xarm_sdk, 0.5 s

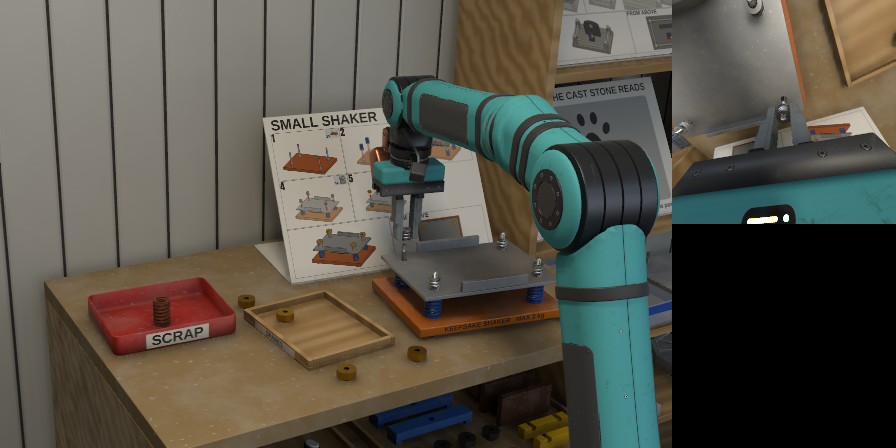R 733 -338 123, 0 0 -100, 45 89 0, 17. Camera -315 905 762, 65 -67 -36, -71 -71 3
arm.set_servo_cartesian([733.4, -338.5, 122.9, -179.7, -0.1, 153.1])
arm.set_gripper_position(133)

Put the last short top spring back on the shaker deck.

arm.set_servo_cartesian([734.0, -338.4, 113.0, -179.8, -0.1, 153.1])
arm.set_gripper_position(0)
